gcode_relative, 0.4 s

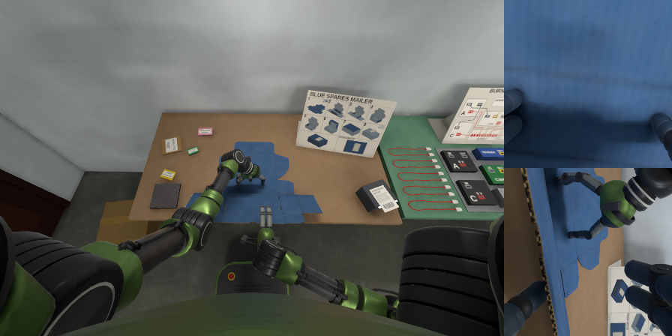R 325 -49 1001, 88 -1 -48, 48 -1 88, 61, tips 0 -40 145, 12 38 147, -12 38 147. L 544 6 838, 0 0 -100, 1 -100 0, 106, tips 0 62 146, 12 -61 147, -12 -61 147. Base. Head 0 60. Camera 96 -1 1771, 50 0 -87, 0 -100 0

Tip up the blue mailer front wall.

T1 G91 G1 X47.7 Y-0.6 Z43.7 A-0.5 B-3.3 C0.2 S58.1
T1 M100 (thumb) 0.0 1.1 0.5
T2 G91 G1 X0.0 Y0.0 Z0.0 A0.0 B0.0 C0.0 S89.9
T2 M100 (thumb) 0.0 -6.6 0.9
T2 M100 (index) 0.0 3.0 0.0
T2 M100 (middle) 0.0 3.5 0.0
